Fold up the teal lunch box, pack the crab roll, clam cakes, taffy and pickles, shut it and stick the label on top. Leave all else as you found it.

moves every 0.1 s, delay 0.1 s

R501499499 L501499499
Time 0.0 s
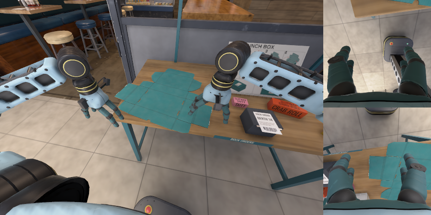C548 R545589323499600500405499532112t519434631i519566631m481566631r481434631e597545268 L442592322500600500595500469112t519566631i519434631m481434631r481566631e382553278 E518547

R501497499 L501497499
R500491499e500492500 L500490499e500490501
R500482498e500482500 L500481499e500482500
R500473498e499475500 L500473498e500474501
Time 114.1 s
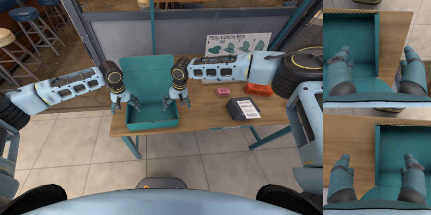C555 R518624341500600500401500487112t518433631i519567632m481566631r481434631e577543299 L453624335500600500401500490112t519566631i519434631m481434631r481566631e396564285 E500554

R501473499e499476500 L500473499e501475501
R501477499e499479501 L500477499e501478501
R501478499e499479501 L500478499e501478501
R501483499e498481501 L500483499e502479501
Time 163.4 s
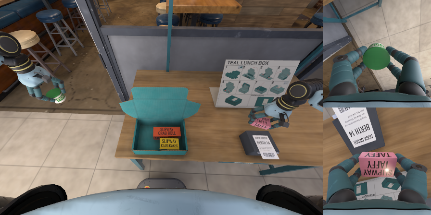C555 R618624315500600501407500538069t519459631i519544631m481544631r481458631e626553242 L379598336500600500462500407038t518525631i519472631m481472631r481526631e376552260 E500554

R437485467499520500500
R428491475499519501500
R425495478499518501500
R423496480500517501500
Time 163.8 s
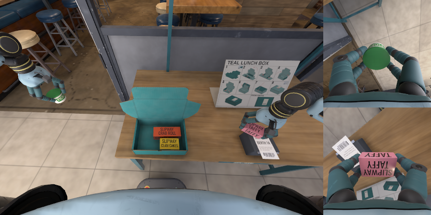C555 R597619304501600501419500558069t519459631i519544631m481544631r481458631e627552233 L379599336500600500462500407038t518525631i519472631m481472631r481526631e376553260 E500554

R423497482500517501500
R422499484500518502500
R421501487500518502500e489500559 Le499500501
R421503490500518502500e481499570
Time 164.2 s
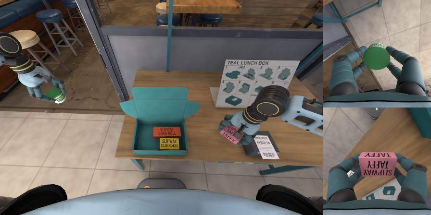C555 R571619298501600500432500574069t519459631i519544631m481544631r481458631e626553244 L379599336500600500462500407038t518525631i519472631m481472631r481526631e376553260 E500554

R421504493500518501500e472498577
R421506495500518501500e461503579
R421508498500517502500e448505577
R421510501500517502500e440508571
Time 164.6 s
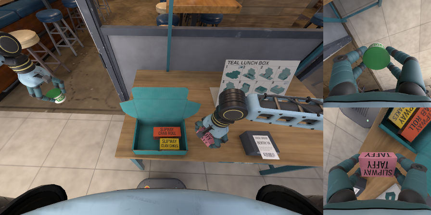C555 R545620296501600500450501586069t519459631i519544631m481544631r481458631e618552269 L379599336500600500462500407038t518525631i519472631m481472631r481526631e377553260 E500554

R421512503500517502500
R421513505501518502500
R421514507501518502500
R422515508501518502500
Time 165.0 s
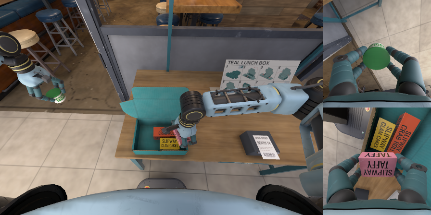C555 R518624298501600500468500595069t519459631i519544631m481544631r481458631e596555291 L379598336500600500462500407038t518525631i519472631m481472631r481526631e377553260 E500554

R423515509500517502500e424515524
R425515508500516502500
R431513507501515502500
R442511506501513502500
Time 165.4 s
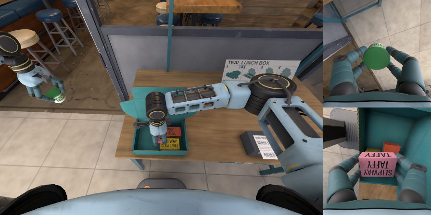C555 R493629302501600499488501599069t519459631i519544631m481544631r481458631e571561301 L379598336500600500462500407038t518525631i519472631m481472631r481526631e377553259 E500554

R455508504501510502500
R467506503500508502500
R479504501
R489502500501503501500
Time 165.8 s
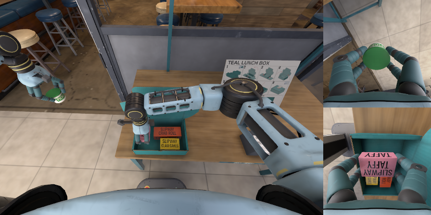C555 R478632304501600500500500600069t519459631i519544631m481544631r481458631e554564301 L379598336500600500462500407038t518525631i519472631m481472631r481526631e377553260 E500554

hold
hold
hold
hold
R501508512
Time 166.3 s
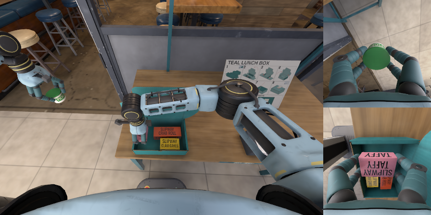C555 R476633304500600500501500600069t519459631i519544631m481544631r481458631e551565301 L379598336500600500462500407038t518525631i519472631m481472631r481526631e377553260 E500554

R501519523
R501530528
R501536525
R502538516e490515494
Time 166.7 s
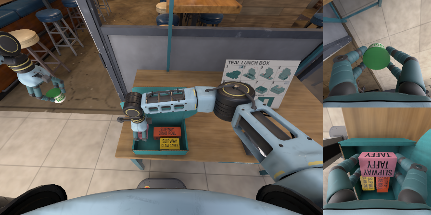C555 R476638310500600500501500600069t519459631i519544631m481544631r481458631e550568300 L379598336500600500462500407038t518525631i519472631m481472631r481526631e377553260 E500554

R501537507e490515493
R501531501e492513494
R501524499
R501519499
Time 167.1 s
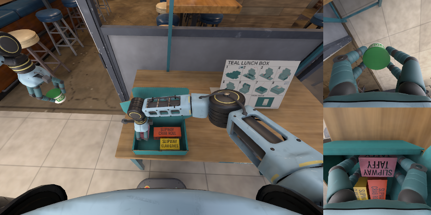C555 R476651314500600500501500600069t519459631i519544631m481544631r481458631e547573298 L379599336500600500462500407038t518525631i519472631m481472631r481526631e377553259 E500554

R501515499
R501510499
hold
R501501499
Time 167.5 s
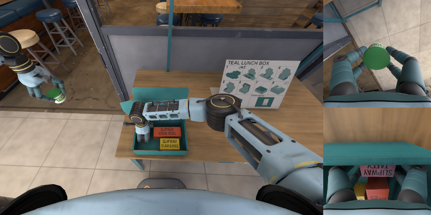C555 R476657314500600500501500600069t519459631i519544631m481544631r481458631e546576296 L379599336500600500462500407038t518525631i519472631m481472631r481526631e377553259 E500554

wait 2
Rt500504500i500493500m500492500r500507500
Rt500501500i500501500m500501500r500501500
Rt500498500i500502500m500502500r500498500
Rt500496500i500504500m500504500r500496500
Rt500490500i500507500m500507500r500492500
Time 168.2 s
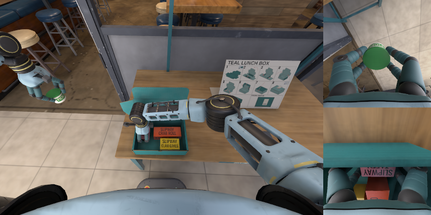C555 R476657314500600501501499600073t519458631i519547631m481546631r481457631e546576296 L379599336500600500462500407038t518525631i519472631m481472631r481526631e377553259 E500554

Ri500507500r500492500
Rt500495500i500502500m500503500r500495500
hold
Rm500499500 Lt500492499i499512498m499514497
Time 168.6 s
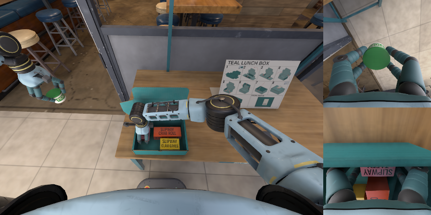C555 R476657314500600501501499600087t519449631i519552631m481551631r481450631e546576296 L379599336500600500462500407038t518525631i519472631m481472631r481526631e377553260 E500554

hold
R501495498
R501486497
R501478494
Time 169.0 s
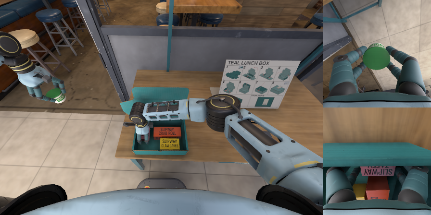C555 R476657314500600501501499600086t519449631i519551631m481551631r481450631e546576296 L379599336500600500462500407038t519525631i519471631m481472631r481526631e377553260 E500554

R502473490
R501469482
R501464473e506482507
R501464469
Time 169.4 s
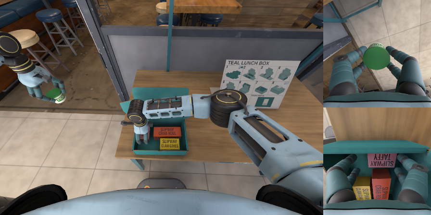C555 R476647310500600501501499600086t519449631i519551631m481551631r481450631e549573298 L379599336500600500462500407038t519525631i519471631m481472631r481526631e377553259 E500554

R501468471
R501477479
hold
R501495495
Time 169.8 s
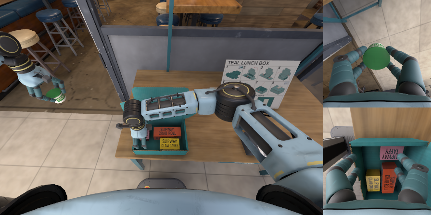C555 R476637302500600501501499600086t519449631i519551631m481551631r481450631e551567300 L379599336500600500462500407038t519525631i519471631m481472631r481526631e377553260 E500554

hold
hold
hold
B496500500
B484501499
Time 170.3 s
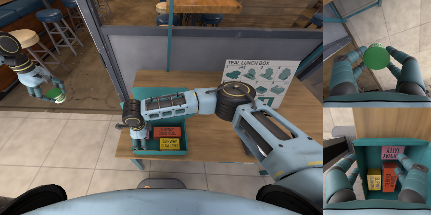C555 R476637301500600500501500600086t519449631i519551631m481551631r481450631e551567300 L379599336500600500462500407038t519525631i519471631m481472631r481526631e377553260 E500554

B468503498
B456504497
B452505497
B457504497
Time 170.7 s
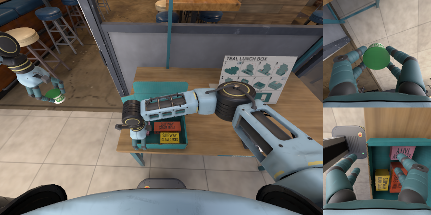C556 R476637300500600500501500600086t519449631i519551631m481551631r481450631e551567298 L379599335500600500462500407038t519525631i519471631m481472631r481526631e376552257 E500554

B469503498
B485501499
hold
hold
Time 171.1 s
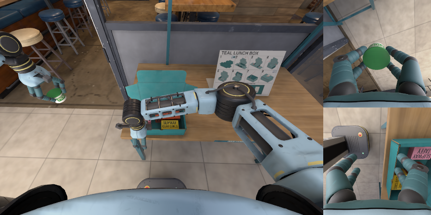C555 R476636303500600501501499600086t519449631i519551631m481551631r481450631e551567303 L380598337500600501462501407038t519525631i519471631m481472631r481526631e377553263 E500554

hold
hold
hold
hold
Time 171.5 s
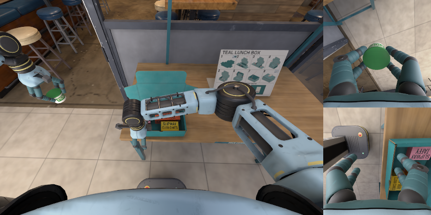C556 R476637301500600500501500600086t519449631i519551631m481551631r481450631e551567299 L379599336500600500462500407038t519525631i519471631m481472631r481526631e377553259 E500554

hold
hold
hold
hold
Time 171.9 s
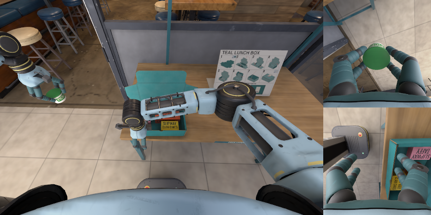C555 R476637301500600500501500600086t519449631i519551631m481551631r481450631e551567300 L379599336500600500462500407038t519525631i519471631m481472631r481526631e377553260 E500554

hold
R510490488500491501500t500510500i500491500m500490500r500509500 L516503497500504500500
R521480478501480502500t500513500i500489500m500488500r500511500 L532508496500509500500
R533468470501469502500t500512500i500489500m500488500r500511500 L551512493500514500500
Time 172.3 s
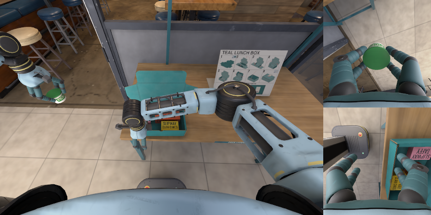C555 R477636300500600500499500600083t519451631i519550631m481549631r481451631e552567301 L380599336500600500461500408038t519525631i519471631m481472631r481526631e377553260 E500554

R542461468501461503500t500512500i500489500m500488500r500511500 L563515491500517500500
R547458472501457503500t500512500i500489500m500488500r500512500 L570517490500519500500
R550458480501455502500t500512500i500488500m500488500r500512500 L573519490500520500500
R552458492502455501500t500505500i500488500m500490500r500511500e555472490 L573519490500520499500
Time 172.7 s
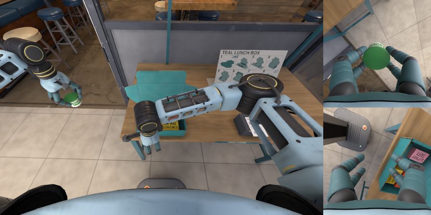C555 R489624291495600501459497591053t519468631i519536631m481534631r481465631e566560302 L399604334499600500445500416038t519525631i519471631m481472631r481526631e377555261 E500554

R554458503504455501500t500505500i500495500m500495500r500506500 L573520490500520499500
R556459515505455501500i500495500m500496500r500505500 L574519490500520499500
R558460524505455501500t500504500i500495499m500495499r500505499 L574519490500520499500
R559461533505455501500t500501500i500499500m500499500r500502500 L574519490500520499500
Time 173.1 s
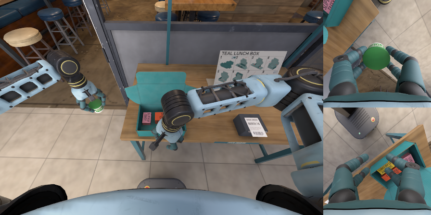C555 R506611291491600502419491557036t519475631i519527632m481526631r481474631e587552297 L424612331499600500427500432038t519525631i519471631m481472631r481526631e381559268 E500554

R559462539505456501500i500499500 L573519490500520499500e529514536
R559463543505457501500t500499500m500501500 L573519490500520500500e533512537
R559463545505457501500 L572519490500521500500
R558463546506457502500 L572519490500521499500
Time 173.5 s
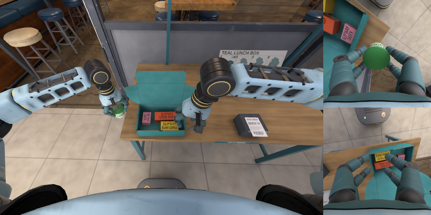C555 R525597303487599503401487509032t519476631i519525631m481524631r481476631e606548283 L449618328499600500413500451038t519525631i519471631m481472631r481526631e390562279 E500554

R556465546506457502500 L571519490500520499500
R549471547506456502500 L566517491500518499500
R541477549506455502500 L558515492500516499500
R529486550506455502500e492498510 L545512494500513499500
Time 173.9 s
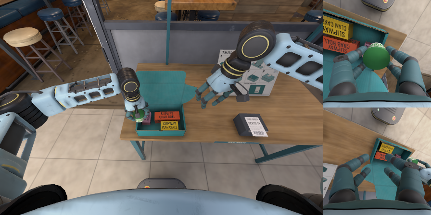C555 R543585320482598502410484458033t519476631i519524631m481524631r481476631e613547274 L473625325499600500404499473038t519525631i519471631m481472631r481526631e405567291 E500554

R518495550507455502500e485499518 L532509495500509499500e526504511
R506504550509456502500e479502525 L518505497501505499500
R495512549510456503500e474505529
R485521548511458503500e470508530
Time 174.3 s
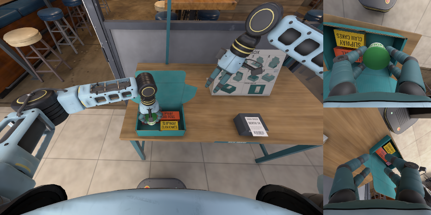C555 R551582337478598499445486418033t519476631i519524631m481524631r481476631e609546279 L486628323500600500401500485038t519525631i519471631m481472631r481526631e415569295 E500554

R478526544510461503500
R478525536509469503500
R481520526507478502500
R487512514505487501500
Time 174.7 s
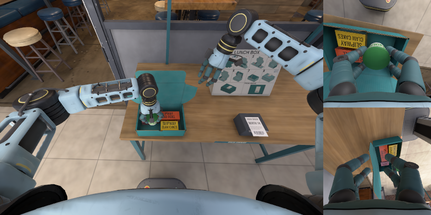C555 R546590352475597498488495401033t519476631i519524631m481524631r481476631e599549289 L487628323500600500401500486038t519525631i519471631m481472631r481526631e415569295 E500554

hold
L500499498
hold
hold
